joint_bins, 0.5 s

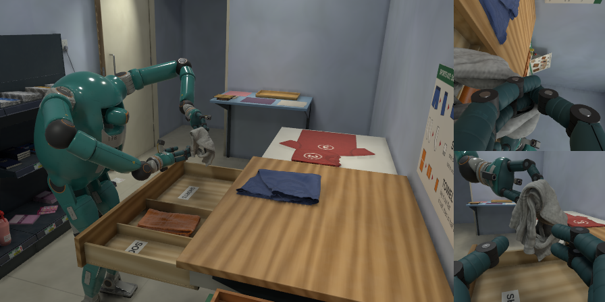R joints 76 70 -92 100 43 43 116, 497 -82 979, 25 97 6, 96 -26 8, 46, tips 0 -31 145, 12 32 147, -12 31 146. L joints 110 69 -113 120 -41 -29 -40, 553 47 1038, 65 -73 -21, 14 -15 98, 0, tips 0 7 146, 12 4 145, -12 -3 147. Torso joints 459. Base. Camera 1070 -1404 1476, -26 91 -33, 96 28 3

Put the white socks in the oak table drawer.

123 80 121 58 109 199 164 101 128 128 128 128 128 128 128 128 128 134 131 128 130 133 131 126 0 128 128 128 128 128 128 128 128 128 128 128 128 128
